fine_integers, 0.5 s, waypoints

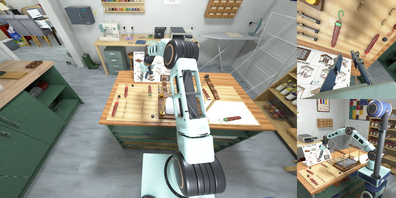R 711 202 162, 24 20 -95, -62 78 1, 36. Base. Camera -3 137 717, 65 2 -76, 3 -100 0
71102,20175,16200,-9334,26798,1627,3568,0,0,0

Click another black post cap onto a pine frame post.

75051,31211,6707,-10465,25276,2275,3568,2,-24,0
